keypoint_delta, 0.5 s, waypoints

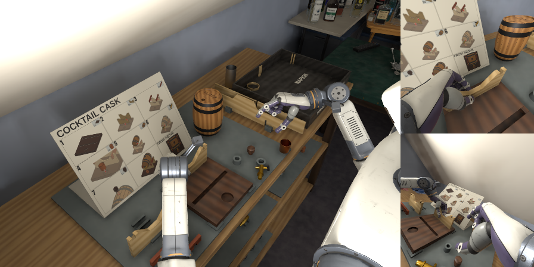R 222 643 785, -61 76 -22, -79 -58 21, 46, tips 15 5 125, 15 88 125, 6 44 74, -10 41 66, -21 39 60. L -51 774 688, 40 87 29, 67 -6 -74, 6, tips 18 -37 125, 21 -59 123, 4 -57 121, -13 -71 122, -27 -73 109. Camera 1653, 0 66 75, 100 0 0

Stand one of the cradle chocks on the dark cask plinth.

R500500500497497501504502499t500500500i500501500m500500500r500500499l500500500 L500501500504500496496500504t500504499i500496500m499496500r500496500l500496500
